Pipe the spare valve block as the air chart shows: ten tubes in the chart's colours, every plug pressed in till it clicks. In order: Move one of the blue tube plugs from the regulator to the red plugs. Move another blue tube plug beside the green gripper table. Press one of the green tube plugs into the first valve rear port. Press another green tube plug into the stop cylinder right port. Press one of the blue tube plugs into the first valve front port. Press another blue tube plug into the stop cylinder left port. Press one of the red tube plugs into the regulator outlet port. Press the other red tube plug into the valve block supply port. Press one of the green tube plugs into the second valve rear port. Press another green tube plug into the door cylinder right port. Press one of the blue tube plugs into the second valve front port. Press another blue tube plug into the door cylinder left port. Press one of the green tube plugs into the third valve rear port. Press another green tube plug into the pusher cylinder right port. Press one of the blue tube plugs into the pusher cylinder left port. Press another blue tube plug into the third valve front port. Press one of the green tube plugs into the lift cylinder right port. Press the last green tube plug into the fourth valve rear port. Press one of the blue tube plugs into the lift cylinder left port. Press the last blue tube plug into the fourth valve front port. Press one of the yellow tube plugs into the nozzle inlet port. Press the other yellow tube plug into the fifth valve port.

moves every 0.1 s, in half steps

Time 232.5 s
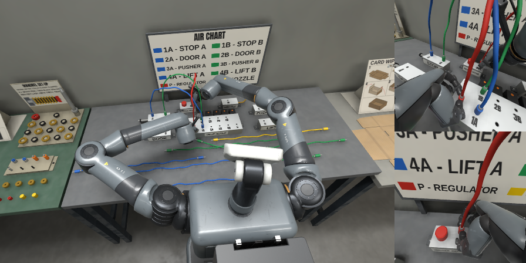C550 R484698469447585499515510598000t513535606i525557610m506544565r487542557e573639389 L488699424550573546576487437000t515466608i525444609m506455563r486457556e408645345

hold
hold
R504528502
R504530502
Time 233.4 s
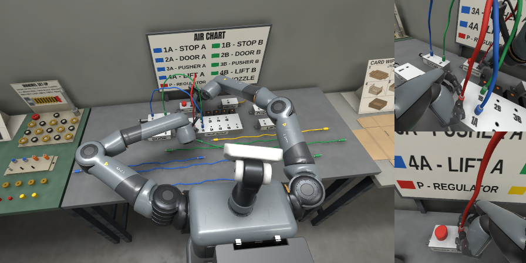C550 R484699469447585499515511598000t513535606i525557610m506545563r486542557e573640389 L488699424550574545576487437000t515466608i525444610m506455563r486457556e408645345

R500500500t500499500i500501500 L502500500500500500500t500501500i500499500
R500500500t500498500i500502500 Lt500502500i500498500
R500500500t500497500i500503499 Lt500503500i500497500
Rt500497500i500503499 L500500500t500503500i500497500
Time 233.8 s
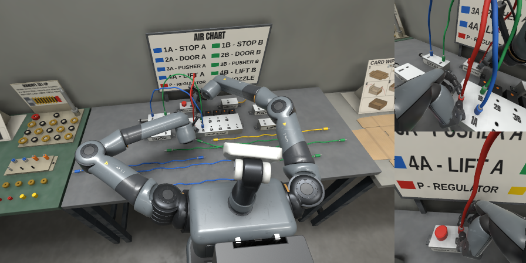C550 R484699469447585499515510598002t513533606i525560610m506545563r486542557e573639389 L488699424550574545576487437003t514468608i525441610m506455563r486457556e408645345

R504498500t502493501i501507499m500499504r500499503 L498498498498500502500t501506500i501492499m500501504r500501503
R508494501t503495501i501505500m500499507r500499505 L494494496496500504500t502504500i501494500m500500506r500502506
R516488501t503497501i500503500m500498507r500499505 L489488491493500508500t502502500m500500506r500503507
R524484502t502500501m500500506r500499506 L485482487491500509500m500500506r500501506
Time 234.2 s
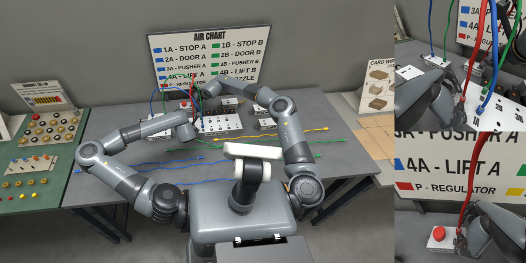C550 R486697469447585500515510598010t515528607i526565609m506543569r487541561e575638389 L487698423548576543577487437011t516473608i526435609m506456569r487459562e407644344

R536480503498500502500t502500500m500501505r500499505 L481476485491500509500m500500505r500500504
R550474506498500506500m500501504r500499504 L475472482491500507500t501500500i500501500m500500504r500500503
R562470504497500510500 L475468480496500502500m500500503r500500502
R568468503499500514500r500500501 L476466478500500496500
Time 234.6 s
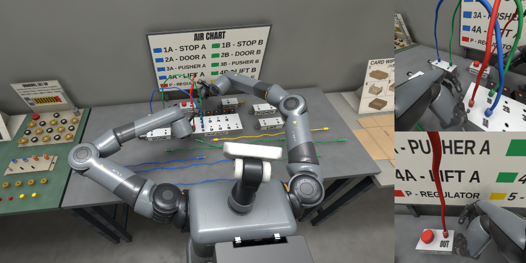C550 R496692470443582499515512598010t517528607i526565609m506544574r487540566e585636388 L482692419544581539578487438010t517472608i526435609m506456574r487460566e406640338

R567468489499500516500 L478468478505500490500
R562470472497500516500 L482472479509500489500
R550478445497498512500 L488478477507500490500
R536486420499498508500e569462459 L494484475505500492500
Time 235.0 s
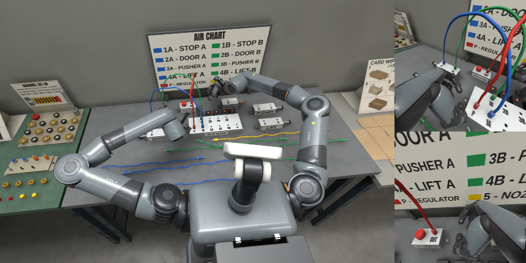C550 R508686464435576498514515598010t517528607i526565609m506544575r487540566e603634383 L478686414550575543577485438010t517472608i526436609m506456575r487460567e402638327

R524490397 L498492476
R517494383 L500496474
R513498375498500500500 L502496474498500500500
R513498375 L502496474496498498500
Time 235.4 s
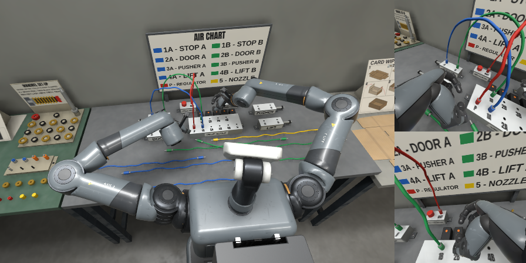C550 R513684440433574498513515598010t517528607i526565609m506544575r487540566e615623372 L478684409551574543576484438010t517472608i526436609m506456575r487460567e402636321

R515498377e538464445 L504498474492496495500
R517498381498498496500e536472446 L504498476488496495500t500502500i500498500
R526500394499498490500e538482449 L504498478488500501500
R543504411499498484500e540492449 L503500482489506511500t500502500i500497500
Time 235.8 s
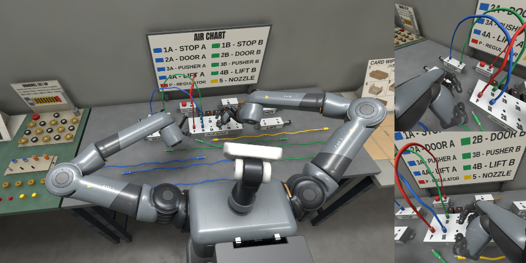C550 R517684415435576498513515598010t517528607i526565609m506544575r487540566e623617360 L478684403552576539577478441012t517474608i526434609m506456575r487460567e402636319

R564506441500498474500e542500447 L505504488492514525500t500505500i501494499
R587508468503498464500 L506506494495522538500t500502500i500497500
R603510491503496454500 L508508499489524543500t500507501i501493500
R614512506504496448500 L508510503479522545500t500503500i500498500e523496576
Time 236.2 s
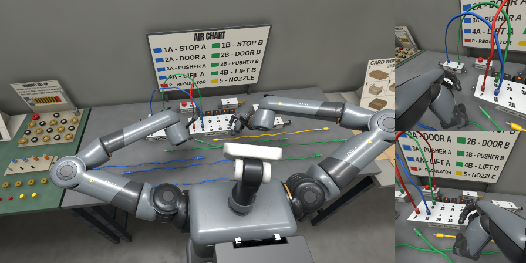C550 R535686406455589499515509599010t517528607i526565609m506544575r487540566e633619348 L479685401536589528572492431018t517477608i526429609m506456575r487460567e403636327

R619514515504496446500 L508512505475522546500t500508501i501493500
R621514515504496444500 L510514503475522546500t500502500i500498500
R621514513504496444500 L510512501475520546500t500507502i501493502
R615512512504496446500 L508510503475520544500t500502500i500498500
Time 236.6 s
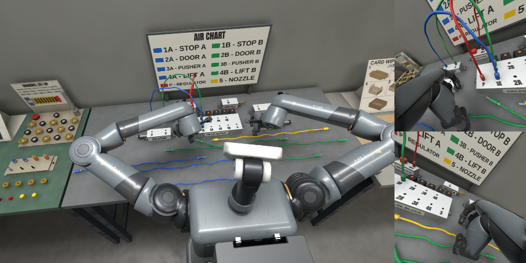C550 R558689409487599501514500599010t517528607i526565609m506544575r487540566e639624340 L480688401510599508563500422026t517483608i527424609m506456575r487460567e410635344

R601510511505498454500e512514477 L508510503479518539500t500507506i500493506
R583508510505498462500e510508479 L506510502484514531500i500496504
R558504508502498472500e505506490 L504506500488510521500t500508510i501492511
R534504504501500482500 L502502500493506514500t500511510i501489511
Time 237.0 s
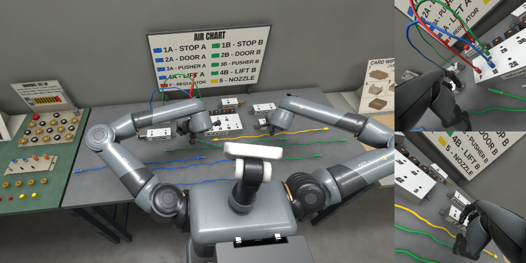C550 R579691411516599505510493599010t517528607i526565609m506544575r487540566e642627335 L480690401484598494552503415036t517490614i527417615m506456575r487460567e418634355

R516502503501502490500 L500502500t500512508i501492508
Lt500509504i501493503
hold
hold
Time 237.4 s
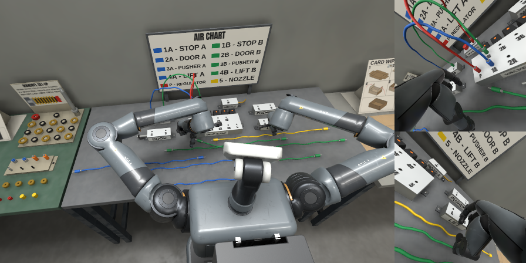C550 R582691412522597505510492599010t517528607i526565609m506544575r487540566e642627336 L480690401480598492551504414055t517503624i528405625m506456575r487460567e419634356

B499500500
B492500505
B480500514
L500498494500500500500 B465499524
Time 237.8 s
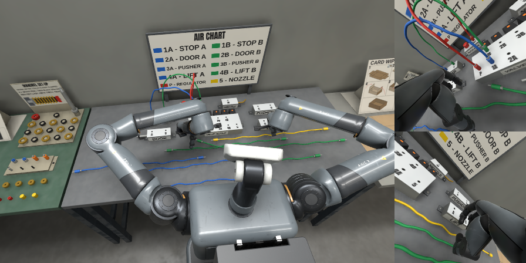C550 R581692410522597505509493599010t517528607i526565609m506544575r487540566e642627334 L479691398480598491552503415056t517503624i528404625m506456575r487460567e418634350

L499496490 B453499533
B445498537
B441498539
R500500502500498500500 L500500500 B441498539
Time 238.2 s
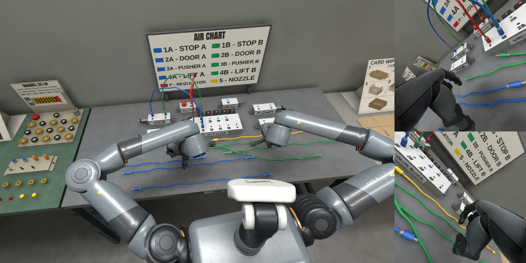C550 R572691394522597508500492600010t517528607i526565609m506544575r487540566e640627324 L472690372481598490560503420056t517503624i528404625m506456575r487460567e415634316

B446498535
B455498530
R500502502 B467499521
B481500510
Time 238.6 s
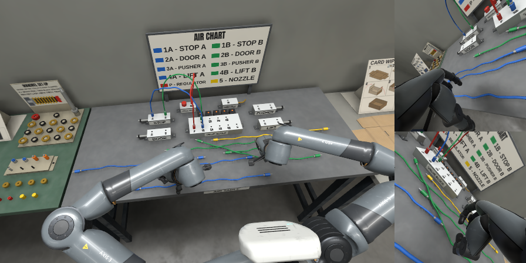C550 R564690375521597511488492599010t517528607i526565609m506544575r487540566e638627315 L466690342482598488568504427056t517503624i528404625m506456575r487460567e416634286

R502504506 L501502508 B494500498
L501502508 B500500482
B501500464
R504500498500502500500 L502500500 B500500448
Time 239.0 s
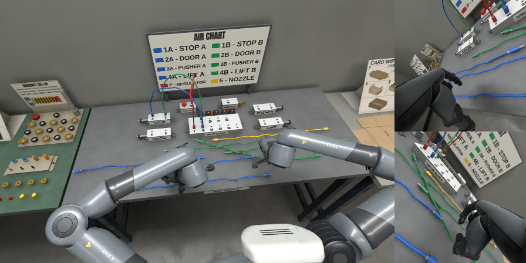C550 R568691374521597509491492599010t517528607i526565609m506544575r487540566e642627308 L469691344482598488566503425056t517503624i528404625m506456575r487460567e418634290

L506498498 B500500442
R504500498 B500500445
B500500457
L496500500 B500500476
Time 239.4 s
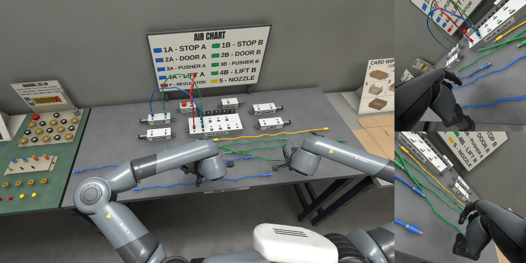C550 R589691366522597506508492599010t517528607i526565609m506544575r487540566e651627290 L487690353480598491553503415056t517503624i528404625m506456575r487460567e428634308

R496498500
R496498500 L494500498
hold
L500500500
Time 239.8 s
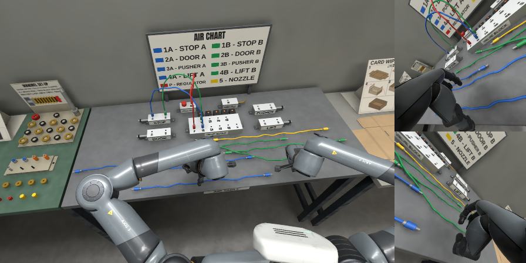C550 R592691365523597505510492599010t517528607i526565609m506544575r487540566e651627289 L489690354480598492551503414056t517503624i528404625m506456575r487460567e428634309

hold
hold
hold
R508502505500500496500 L499500508498502504500
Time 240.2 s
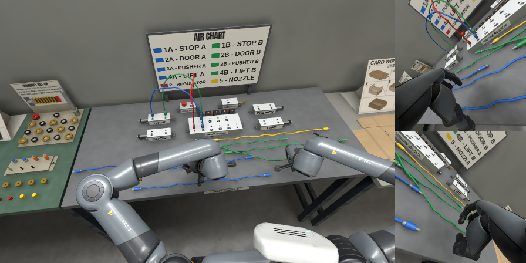C550 R592691365523597505510492599010t517528607i526565609m506544575r487540566e651627289 L489690354480598492551503414056t517503624i528404625m506456575r487460567e428634309

R521504510501500490500 L501502518495504508500
R541508519501498482500 L501506536491508515500e528490524
R560512528504498474500 L500508552486510523500e546480533
R579516538505496464500 L501510570482514531500e563470541
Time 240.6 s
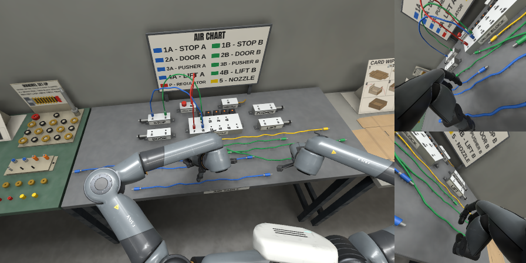C550 R600692369535594507508489599010t517528607i526565609m506544575r487540566e651627289 L489691361469594486546503411056t517503624i528404625m506456575r487460567e434632314

R593518545505496458500 L502510582479518537500e575478546
R597518547505496454500 L502510586479520539500e579494548
R597520547505498454500 L502512584479518539500
R583516542505498460500e501510516 L501512574484516533500
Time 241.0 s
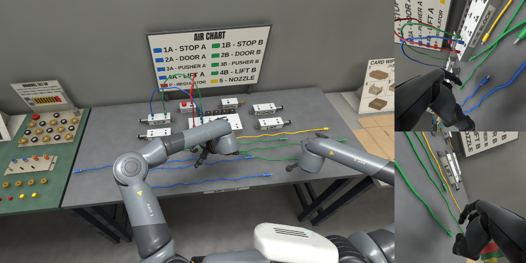C550 R622696379562578511501484599010t517528607i526565609m506544575r487540566e651628291 L488693379442578478534498406056t517503624i528404625m506456575r487460567e450630324

R568514533504496468500e503516510 L499510562486514527500
R547508519504498478500e502510506 L499506540491510519500
R525502510503498488500 L501502520495506510500
R512500505500500494500 L499500510500504504500
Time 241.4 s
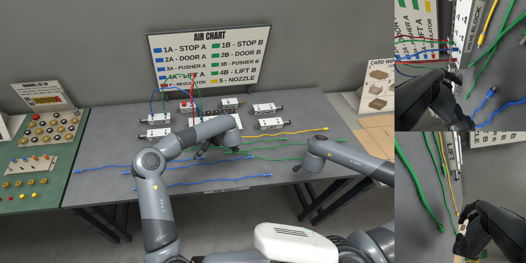C550 R633698385574566514497482598010t517528607i526565609m506544575r487540566e652631293 L488694388429567476528495404056t517503624i528404625m506456575r487460567e459632328

R504500502500500496500 L498500506500502502500
L500502502
hold
R500500500
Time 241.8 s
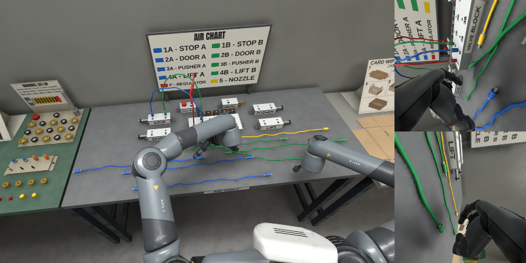C550 R634698385575565514497483598010t517528607i526565609m506544575r487540566e651631293 L488694389429566476527495404056t517503624i528404625m506456575r487460567e460632328

hold
hold
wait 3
R498498500
hold
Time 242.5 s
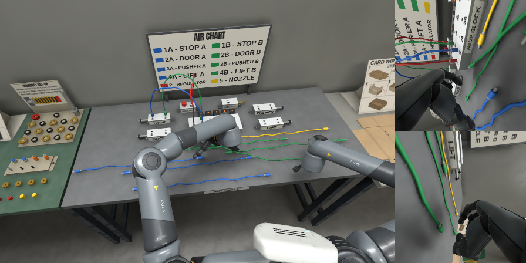C550 R633698385575565514497482598010t517528607i526565609m506544575r487540566e651631294 L488694389429566477527495404056t517503624i528404625m506456575r487460567e460632328

hold
hold
L500510502
L502522504
L504536506
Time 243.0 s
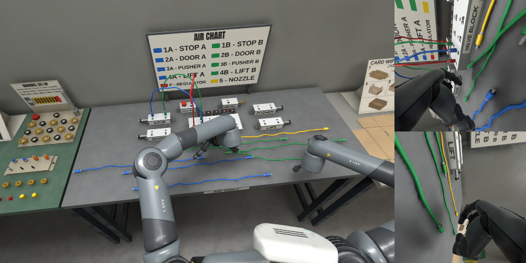C550 R633698385575565514497482598010t517528607i526565609m506544575r487540566e651630294 L488697390429566476527495404056t517503624i528404625m506456575r487460567e460633329

L504544506
L502540502
L500528494
L501514482
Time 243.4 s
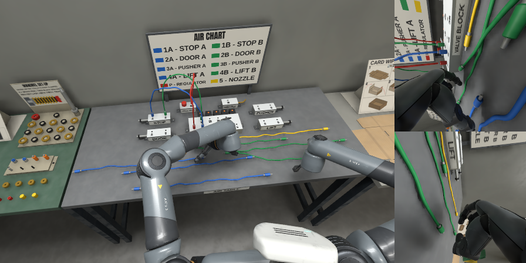C550 R633698385575565514497482598010t517528607i526565609m506544575r487540566e651630294 L489705390429566476527495404056t517503624i528404625m506456575r487460567e462637331

L502504472
L504498466
L504494466e496482494
L507482480e509470493
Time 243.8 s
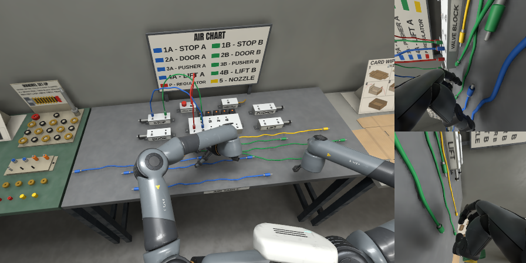C550 R633698385575565514497482598010t517528607i526565609m506544575r487540566e651630294 L489705384429566477527495404056t517503624i528404625m506456575r487460567e460635330

L512470501
L522472522
L531480538
L540490553
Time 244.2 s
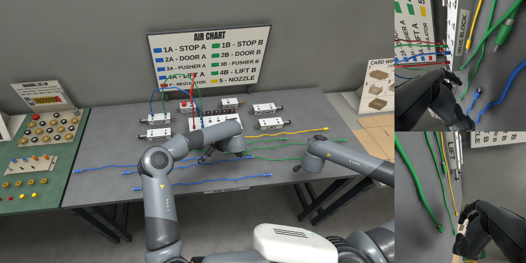C550 R633698385575565514497482598010t517528607i526565609m506544575r487540566e651630294 L494699387429566476527495404056t517503624i528404625m506456575r487460567e466633330

L544498557
L543508549
L533516539502502500500
L520524524
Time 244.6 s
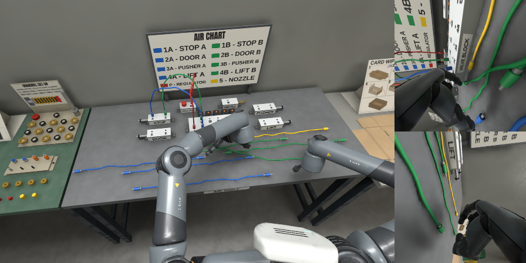C550 R633698385575565514497482598010t517528607i526565609m506544575r487540566e651630294 L503701398429566476527495404056t517503624i528404625m506456575r487460567e478638333

L508528507
L502522494
L501512484
L502504474
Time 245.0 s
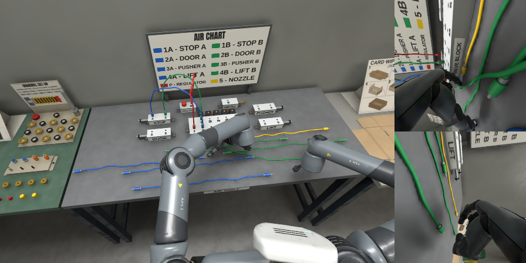C550 R633698385575565514497482598010t517528607i526565609m506544575r487540566e651630294 L504705397428566477527495404056t517503624i528404625m506456575r487460567e479640334

L504500468t500499500i500501500
L504496466
L502492468t500497500i500504500
L499480482500502500500t500495500i499507498
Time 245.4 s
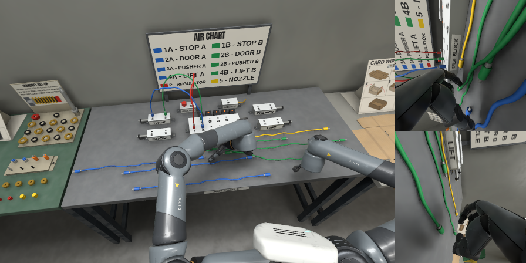C550 R633698385575565514497482598010t517528607i526565609m506544575r487540566e651630294 L505705391428566477527496404054t517502624i528406625m506456575r487460567e476637333

L496470500502506500500t500494498i499509494
L485470517510518501500t500491492i499512487
L474478528518532501500t500487485i499511487
L463486535522542502500t500489486i499510490
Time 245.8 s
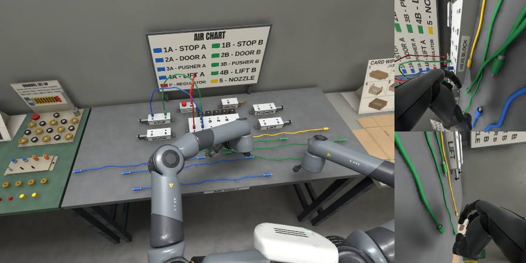C550 R633698385575565514497482598010t517528607i526565609m506544575r487540566e651630294 L502699394426567492513503401035t517490617i527421613m506456575r487460567e470632331

L461492535524546500500t500490491i499510496
L470494526520536499500t500490497i499509499
L481498515512522501500t500489499i499505500
L491500509506512500500t500491500i499505500
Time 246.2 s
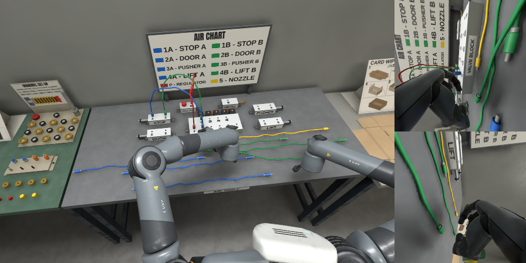C550 R633698385575565514497482598010t517528607i526565609m506544575r487540566e651630294 L495698401427565521487517402017t517477608i526431609m506456575r487460567e459627326

L496498506504508500500t500502499i500502499
Lt501496498i499510496m500500497r500500498
Lt500502500i500502500m500500499r500500501
Lt500498500m500500501r500500501
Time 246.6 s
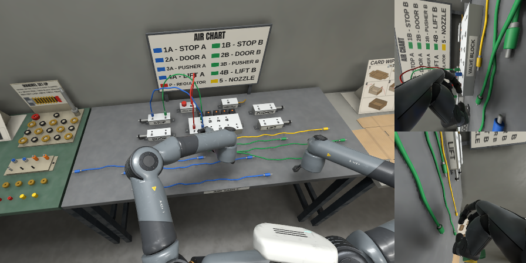C550 R633698385575565514497482598010t517528607i526565609m506544575r487540566e651630294 L495697401428565525483519403009t518473607i525439607m506456573r487460566e458627326

Li500499501m500500502r500500501
R502502500 L498502500498500500500t501492497i500508496m500500498r500500498
R502512500500498500500 L494512502492498501500t500499500i500501500m500499500r500500499
R504524500 L490522505486496503500t500500501i500497502m500500501r500500501
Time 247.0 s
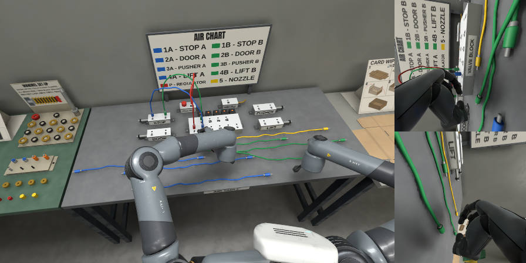C550 R634699385575565515496482598010t517528607i526565609m506544575r487540566e651631294 L494698401428565523484516403004t518470606i525441606m506456573r487460566e458627326

R504538502500496500500 L487536507482496505500m500500502r500500501
R504548502 L487542507484496505500
R502546500500498500500 L494538504490498503500i500499500
R500536500 L498530500
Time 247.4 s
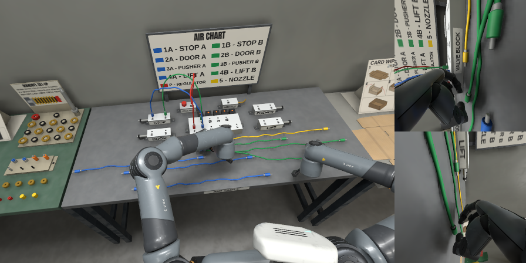C550 R634708386575565516494482598010t517528607i526565609m506544575r487540566e650632297 L492706403425565513486505401010t517472608i526436609m506456575r487460567e460632328

R500522500 L500520498
R500510500 L498512500
R500506498
L500502500
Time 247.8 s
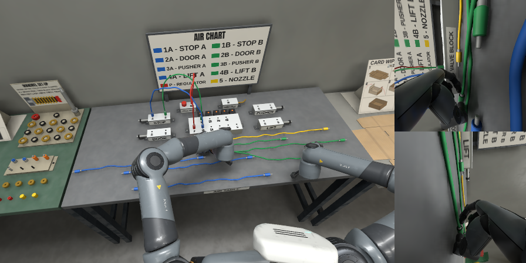C550 R634710386575564516494482598010t517528607i526565609m506544575r487540566e650632299 L492709402425565513486505401010t517472608i526435609m506456575r487460567e460633329

hold
hold
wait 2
L500502502
L500504502
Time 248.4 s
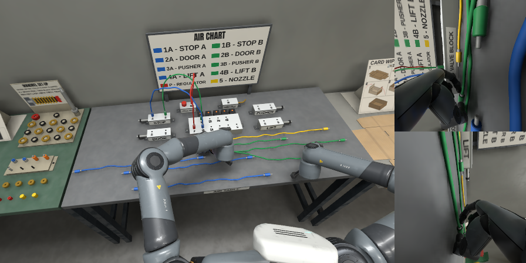C550 R634710386575564516494482598010t517528607i526565609m506544575r487540566e650632299 L492709402425565513486505401010t517472608i526436609m506456575r487460567e460633329

Ri500499500
L500504500
hold
hold
Rt500505500i500495500 Lt500495500i500505500
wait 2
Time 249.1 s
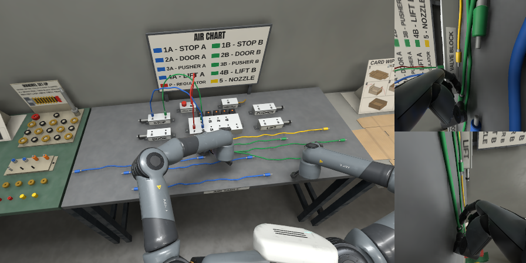C550 R634710386575564517494482598006t517531607i525563609m506544575r487540566e650632299 L492710402425565514486505401005t517469608i525439609m506456575r487460567e460633329

Ri500495500 Li499505500
Ri500495500
Lt500498500i499505500
Rt500498500i500499500 L500504500t501498498i500504498m500500499
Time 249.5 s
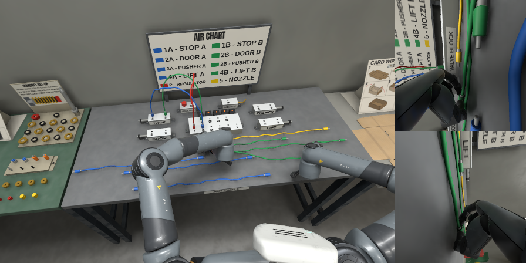C550 R634710386575564517494482598003t517532608i525559609m506544575r487540566e650632299 L492709402425565514486505401002t517468608i525443609m506456575r487460567e460633329

Rt501507497i499493496m500500499r500500499 Lt502488494i499512493m500500497r500500498
Rt503516492i499485491m500500497r500500497 Lt504479489i499519487r500500497
Rt504522488i499480486 Lt504476487i498521485m500500497
R500504498498502500500m500500497r500500497 Lm500500497r500500497
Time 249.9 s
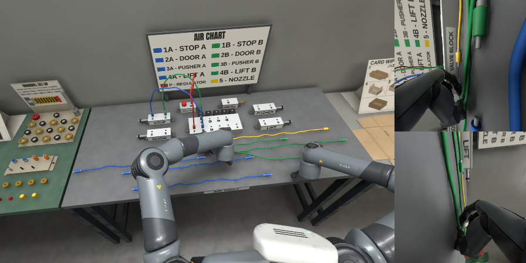C550 R634710386575565516494482598001t517534607i525558608m506544573r487540565e650632299 L492710402425565514486505401001t516467608i525444609m506456573r487460565e460634329

R500504498498506500500t504521488i498479486m500500497r500500497 L500502500500496500500t505476486i498522484m500500497r500500497
R500502498498514500500m500500497 L500500500500492500500m500500497
R500498500498524500500m500500497r500500497 L500496500498486500500m500500497r500500497
R500492500500530504500m500500497r500500497 L502492500498482498500t505480488i499519486m500500497
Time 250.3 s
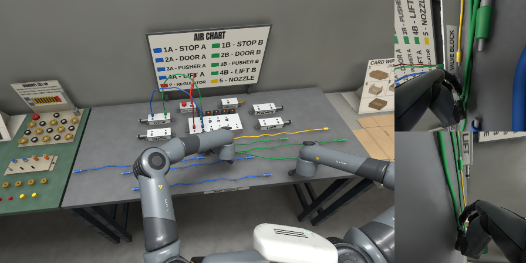C550 R634710386576565508504483598000t515535607i525558609m506544569r487540561e647631304 L492709402425565509492505400000t515467608i525444610m506456568r487460561e462634330

R498486500499532508500 L504486500499482492500t504484491i499515490m500500497r500500497
R496480500499528516500t506517491i499482488m500500497r500501497 L506478498497484484500t503488494i499511493m500500497r500499497
R492474499502518524500t506513494i499486491m500500497 L506474498496488476500m500500497
R492472499504510534500t505508496i499490493r500501498 L504474500496494466500
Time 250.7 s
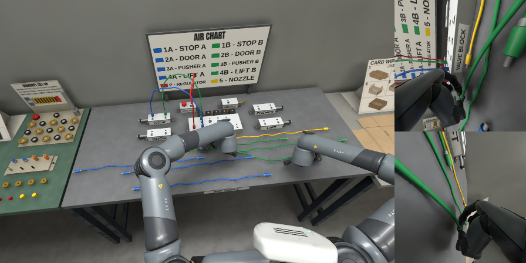C550 R633707385568573494525484596000t514535607i525558609m506544565r487541557e646630305 L493706402432573499504502400000t515467608i525444610m506456565r487459557e461634329

R496474500503504542500t505508496m500501498r500501499 L504474498495498458500m500499498r500499499
R496474500504502548500t505510495i499489492r500501499 L504474498494498451500t504487493i499512492
R494472500506500551500i499489493r500501500 L506472498494498449500r500499499
R490468501506500553500r500501500 L510468499494500449500t504485492i499514491
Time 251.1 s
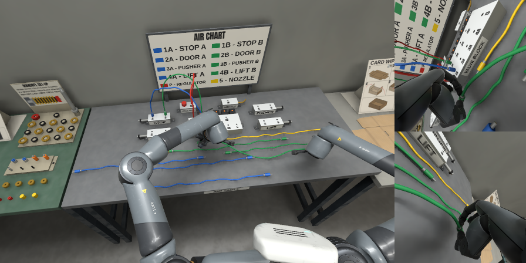C550 R631702385539592496531491595001t516534607i525558609m506545563r486542556e652632293 L495701402461592495506497400001t516467608i525444610m506455563r487458556e449634324

R486462501506500553500t504513494i499487492 L514462499494500449500t504482490i499516489r500499500
R482460503505500546500t504515493i499485490 L516460499495500454500t505480489i499518487
R482462503505500540500t505518491i499483488 L518462497495500460500t505478487i498520485
R484470503504500530500t505517491 L516470499496500470500t505479487
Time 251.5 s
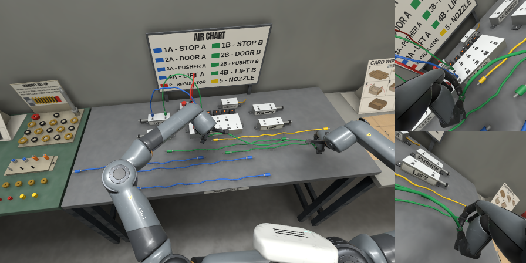C550 R626694386506600499533499594001t516534607i525558609m506545563r486543556e655635284 L500692401493599491503491400001t516467608i525444610m506455563r486457556e439636320

R490480501503500518500 L510480499497500482500t504482490i499516488
R496490502501500510500t504514494i499486491m500500499r500500499 L504490500499500490500t504486493i499513492r500500499
R498494500t503509496i499490494 L502496500t503488494i499511493
R498498500500500502500 L500498500500500498500
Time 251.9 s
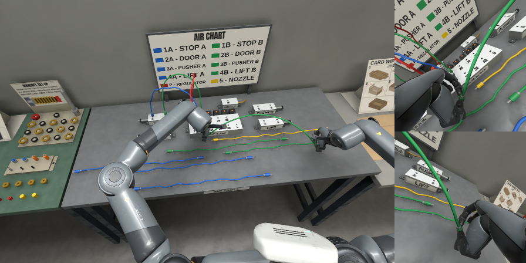C550 R624691386496600500533501594001t517534607i525558609m506545563r486543556e656635282 L502690401503599490503490401001t516467608i525444610m506455563r486457556e437637319

hold
Rm500500501r500500501 L500500498
hold
hold
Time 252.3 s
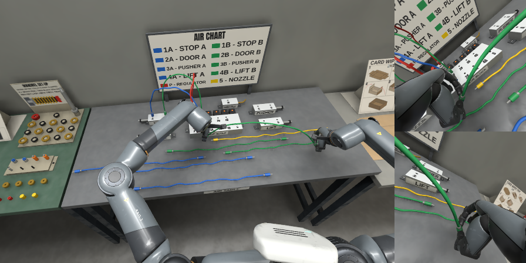C550 R624691386496600500533501594001t517534607i525557609m506545563r486543556e656635282 L502689401503599490503490401001t516467608i525444610m506455563r486457555e437637318

L500500500
hold
hold
hold
